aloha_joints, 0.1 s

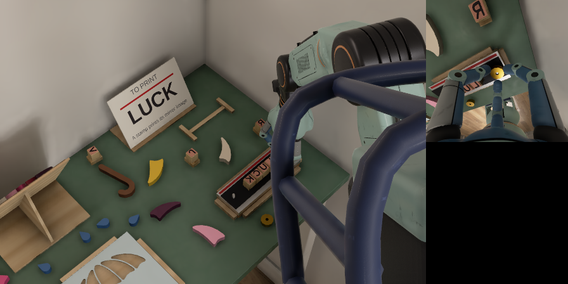R joints 24 36 102 5 35 117, 447 -207 51, 1 0 -100, -82 -58 -1, 27, tips 0 -21 146, 20 10 146, -18 12 146. Torso joints 286. Camera -45 441 1152, 45 -39 -80, -65 -76 1
[0.419, 0.628, 1.783, 0.094, 0.612, 2.034, 0.19, 0.000, -0.021, 0.146, 0.020, 0.010, 0.146, -0.018, 0.012, 0.146, 0.286]

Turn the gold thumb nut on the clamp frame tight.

[0.420, 0.631, 1.781, 0.098, 0.613, 1.594, 0.21, 0.000, -0.023, 0.146, 0.020, 0.010, 0.146, -0.019, 0.012, 0.146, 0.286]
